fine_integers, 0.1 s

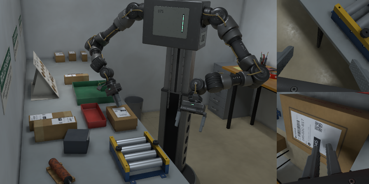R 336 -212 902, 18 54 -82, -25 -78 -57, 13. L 484 273 952, 58 3 -82, 0 -100 -4, 110. Base. Camera 1660 596 1570, -83 -43 -35, -47 88 4
33596,-21221,90188,-25057,3960,-1252,1310,48408,27304,95249,-29594,198,-9416,10996,0,0,0

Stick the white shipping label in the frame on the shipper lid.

33241,-21574,93079,-25100,3977,-1222,5049,48462,27374,95203,-29604,195,-9408,10996,0,0,0
